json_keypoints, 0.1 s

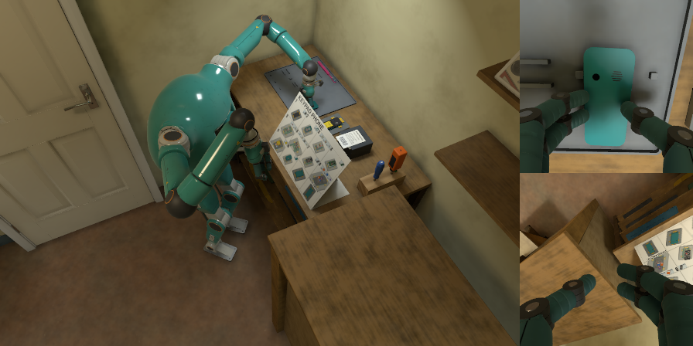R 391 -255 1236, 26 2 -97, -23 97 -4, 22, tips 0 -20 145, 12 19 146, -12 19 147. L 342 461 851, -1 0 -100, 68 -73 -1, 33, tips 0 24 145, 12 -26 146, -12 -26 147. Base. Camera 669 -943 2275, -23 53 -82, 93 35 -3
{"right": {"points": [360.2, -257.9, 1351.9, 396.3, -275.8, 1236.9, 386.5, -235.0, 1235.2], "thumb": [0.0, -20.0, 145.4], "index": [11.5, 19.3, 146.1], "middle": [-11.5, 19.0, 146.5]}, "left": {"points": [343.4, 460.6, 971.1, 360.4, 441.3, 850.9, 324.3, 480.2, 851.3], "thumb": [0.0, 24.0, 145.4], "index": [11.5, -26.3, 146.2], "middle": [-11.5, -26.0, 146.6]}, "base": [0.0, 0.0, 0.000]}

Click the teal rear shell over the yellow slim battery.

{"right": {"points": [360.0, -258.2, 1352.0, 396.1, -276.2, 1237.0, 386.3, -235.2, 1235.2], "thumb": [0.0, -19.6, 145.5], "index": [11.5, 18.7, 146.3], "middle": [-11.5, 19.2, 146.6]}, "left": {"points": [343.3, 460.5, 980.9, 355.3, 446.9, 860.7, 329.3, 474.8, 861.0], "thumb": [0.0, 18.1, 143.9], "index": [11.5, -24.5, 145.6], "middle": [-11.5, -20.5, 145.2]}}
